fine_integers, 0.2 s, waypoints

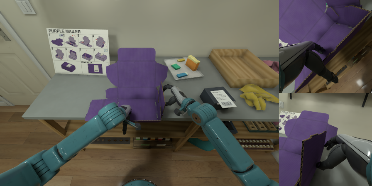R 536 -123 879, 36 58 -74, 92 -8 39, 64, tips 15 8 124, 21 90 125, 4 85 126. L 423 63 822, -8 1 -100, -99 11 8, 96, tips 15 12 123, 21 -106 124, 4 -105 125. Base. Head 0 49. Camera 151 0 1347, 66 0 -75, 0 -100 0
53553,-12347,87930,-19264,-20268,-10691,6446,1460,816,12443,2136,8980,12534,412,8543,12566,42271,6300,82190,20586,-22993,-909,9600,1483,1208,12275,2119,-10595,12413,401,-10545,12529,0,0,0,-2,8490

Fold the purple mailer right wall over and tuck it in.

53840,-12278,87873,-19238,-19826,-10884,6790,1482,654,12449,2186,9192,12529,412,8710,12537,41954,6380,81517,20370,-22843,-1296,9600,1488,1221,12271,2121,-10566,12424,429,-10178,12660,1,-6,0,2,8490
